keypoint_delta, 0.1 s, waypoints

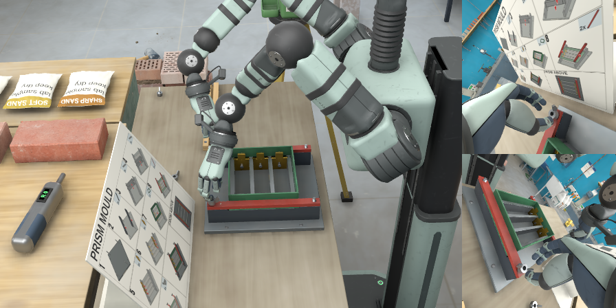R -94 953 1262, -1 100 0, 37 0 -93, 21, tips 12 22 104, 20 56 105, 5 56 105, -8 34 55. L -93 955 1058, -1 100 2, 41 -1 91, 22, tips 13 -22 104, 20 -57 106, 5 -57 105, -8 -34 55. Base. Camera 1065, -3 63 78, 100 5 0

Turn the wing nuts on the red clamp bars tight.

R499501500502500495498500504t498500500i500500500m500500500r500500500 L499501500502500503498500495t500499500i500500500m500500500r500500500 B500500500
